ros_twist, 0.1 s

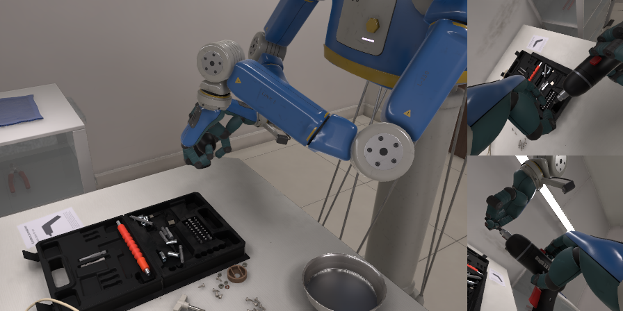R 457 -120 179, 84 -12 -53, 52 -7 85, 38, tips 15 19 124, 21 72 125, 4 72 125. L 477 19 171, -42 5 -90, -90 12 43, 5, tips 18 -32 106, 18 -62 108, 6 -43 74. Base. Camera 758 751 620, -35 -80 -48, -91 40 0

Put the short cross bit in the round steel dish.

right_twist: {linear: {x: 0.000, y: 0.000, z: 0.000}, angular: {x: 0.00, y: 0.00, z: 0.00}}
right_gripper: {position: 0.023}
right_thumb: {thumb_x: 0.000, thumb_y: 0.000, thumb_z: 0.000}
right_index: {index_x: 0.000, index_y: 0.000, index_z: 0.000}
right_middle: {middle_x: 0.000, middle_y: 0.000, middle_z: 0.000}
left_twist: {linear: {x: -0.013, y: -0.064, z: 0.001}, angular: {x: 0.00, y: 0.00, z: 0.00}}
left_gripper: {position: 0.005}
left_thumb: {thumb_x: 0.000, thumb_y: 0.000, thumb_z: 0.000}
left_index: {index_x: 0.000, index_y: 0.000, index_z: 0.000}
left_middle: {middle_x: 0.000, middle_y: 0.000, middle_z: 0.000}
cmd_vel: {linear: {x: 0.000, y: 0.000}, angular: {z: 0.00}}
